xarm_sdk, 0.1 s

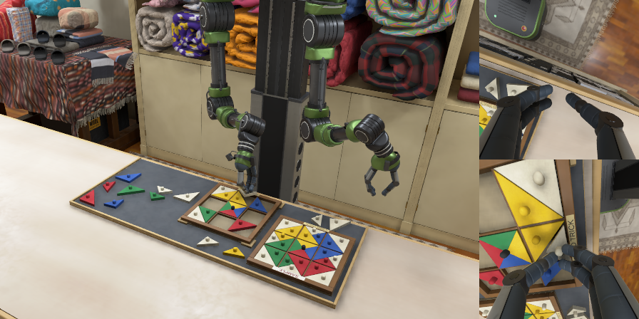R 407 106 963, 3 16 -99, -99 10 -1, 2, tips 0 -10 146, 12 12 148, -12 6 145. L 299 552 1038, 0 0 -100, -28 96 0, 20, tips 0 19 146, 12 -18 146, -12 -18 146. Base. Camera 1616 678 1809, -79 -40 -48, -46 89 3
right.set_servo_cartesian([406.8, 105.8, 963.3, -179.4, 9.3, -95.8])
right.set_gripper_position(15)
right.move_thumb(0.0, -10.4, 145.5)
right.move_index(11.5, 12.3, 147.6)
right.move_middle(-11.5, 5.6, 144.7)
left.set_servo_cartesian([299.0, 551.6, 1037.7, 179.9, 0.2, -163.5])
left.set_gripper_position(133)
left.move_thumb(0.0, 18.9, 145.7)
left.move_index(11.5, -17.9, 146.3)
left.move_middle(-11.5, -17.9, 146.3)
base.move(0.0, 0.0, 0.0)

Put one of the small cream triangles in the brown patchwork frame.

right.set_servo_cartesian([403.3, 98.1, 956.2, -179.4, 8.3, -95.7])
right.set_gripper_position(0)
right.move_thumb(0.0, -5.0, 143.4)
right.move_index(11.5, 4.9, 145.2)
right.move_middle(-11.5, 6.2, 145.2)
left.set_servo_cartesian([299.1, 551.5, 1037.8, 179.8, 0.2, -163.5])
left.set_gripper_position(135)
left.move_thumb(0.0, 18.5, 145.3)
left.move_index(11.5, -18.6, 146.0)
left.move_middle(-11.5, -18.6, 146.0)
base.move(0.2, 0.0, 0.0)
